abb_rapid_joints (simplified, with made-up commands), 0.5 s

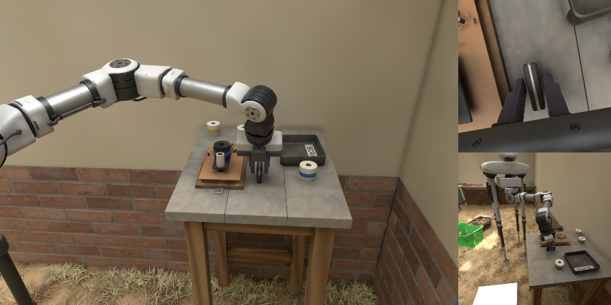R joints -40 98 96 83 99 92 -112, 853 50 33, 13 30 -94, 93 -36 1, 25. Torso joints 542. Camera 590 -670 496, 21 85 -47, 97 -26 -3
MoveAbsJ [-39.5,98.4,96.3,83.0,98.8,91.6,-112.2], v10, fine, tool0;
g_MoveTo 25.0;
Set_torso [541.6];

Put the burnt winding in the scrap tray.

MoveAbsJ [-40.5,102.2,93.4,83.6,96.2,94.4,-110.2], v100, fine, tool0;
g_MoveTo 66.0;
